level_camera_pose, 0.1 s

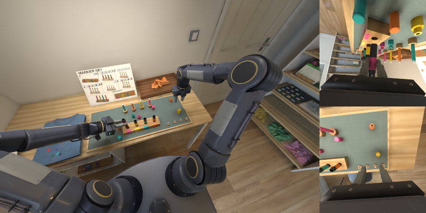R 134 557 487, 0 100 0, 96 0 28, 40. L -237 621 343, 72 50 48, -56 0 83, 21. Base. Camera 758, 0 79 61, 100 0 0
R533639372500600500596500528040 L441655336572550548444500583021 B500500500

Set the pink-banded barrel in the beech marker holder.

L441656336572551548444500583017
